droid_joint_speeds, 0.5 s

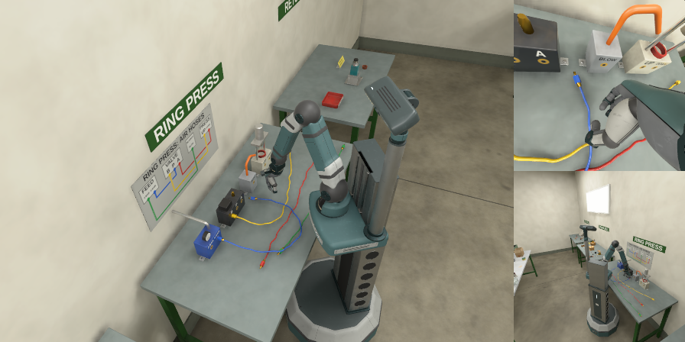R joints 56 20 139 8 25, 273 -263 76, 1 44 -90, 19 -88 -44, 15, tips 17 26 106, 17 68 108, 7 44 75. Torso joints 661. Base. Camera 478 1004 1473, -8 -71 -70, -98 17 -7

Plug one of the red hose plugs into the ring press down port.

[0.55, -0.07, -0.12, 0.20, 0.01, 0.85, 0.000, 0.000, 0.000, 0.000, 0.000, 0.000, 0.000, 0.000, 0.000, 0.000, 0.000, 0.000, 0.000]
